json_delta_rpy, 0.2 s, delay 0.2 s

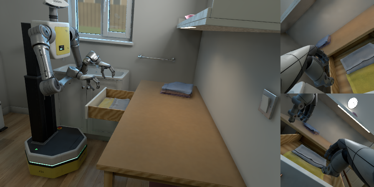R 415 -39 852, 50 1 -86, 86 1 50, 32, tips 15 27 134, 25 75 135, 6 75 135, -11 75 131. L 467 148 912, 26 3 -97, -96 -14 -26, 60, tips 12 -13 134, 25 -89 136, 7 -89 136, -11 -90 131. Base. Camera 959 -1497 1363, -11 94 -33, 99 14 8

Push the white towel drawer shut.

{}
